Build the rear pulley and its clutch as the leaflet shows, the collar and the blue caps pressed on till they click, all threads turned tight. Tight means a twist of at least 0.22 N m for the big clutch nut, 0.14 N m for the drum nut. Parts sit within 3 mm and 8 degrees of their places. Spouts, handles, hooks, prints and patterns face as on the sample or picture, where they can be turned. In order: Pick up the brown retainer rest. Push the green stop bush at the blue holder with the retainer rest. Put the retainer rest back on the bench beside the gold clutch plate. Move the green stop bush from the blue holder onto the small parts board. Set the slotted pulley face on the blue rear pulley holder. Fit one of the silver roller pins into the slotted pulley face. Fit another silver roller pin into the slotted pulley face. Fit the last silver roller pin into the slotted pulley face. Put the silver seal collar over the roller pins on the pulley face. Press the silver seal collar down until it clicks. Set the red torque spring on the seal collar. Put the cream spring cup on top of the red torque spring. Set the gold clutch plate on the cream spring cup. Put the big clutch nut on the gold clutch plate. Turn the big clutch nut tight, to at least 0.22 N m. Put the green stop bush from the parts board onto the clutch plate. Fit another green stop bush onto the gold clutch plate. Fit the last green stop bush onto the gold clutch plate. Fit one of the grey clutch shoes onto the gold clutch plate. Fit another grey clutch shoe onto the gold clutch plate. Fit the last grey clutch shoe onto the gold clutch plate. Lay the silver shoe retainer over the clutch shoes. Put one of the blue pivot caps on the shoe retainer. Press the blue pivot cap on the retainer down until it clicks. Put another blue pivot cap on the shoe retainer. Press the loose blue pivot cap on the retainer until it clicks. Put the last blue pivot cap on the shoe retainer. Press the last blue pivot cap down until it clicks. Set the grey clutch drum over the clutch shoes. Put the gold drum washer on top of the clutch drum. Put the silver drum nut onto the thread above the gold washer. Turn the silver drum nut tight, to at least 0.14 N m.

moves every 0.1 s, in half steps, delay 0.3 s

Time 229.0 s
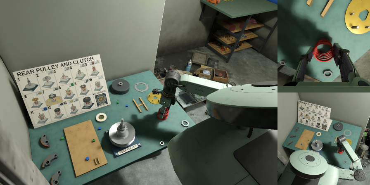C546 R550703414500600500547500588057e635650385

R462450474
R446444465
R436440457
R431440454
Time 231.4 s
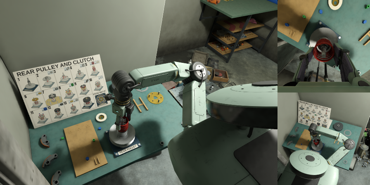C546 R494679376500600500547500588057e574634415

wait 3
R500502500
R502506501
R502508501
R500508500498498499500
R500508500
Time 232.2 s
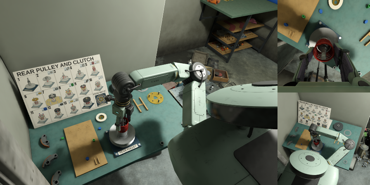C546 R494680376500600500547500588057e574634415

R500506500
hold
hold
R500508500
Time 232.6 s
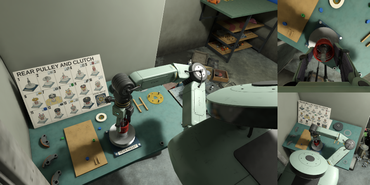C546 R494682376500600499547500588057e574635416

R500518500
R500530500
R500536500
R500530500
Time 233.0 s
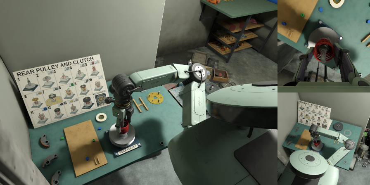C546 R494684376500600500547500588057e574636416

R500522500
R500512500
hold
R500500500
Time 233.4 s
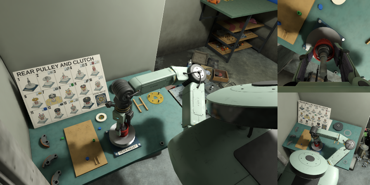C546 R494690376500600499547500588057e574639417

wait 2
R500502500501500498513
hold
R500500500500500500500
hold
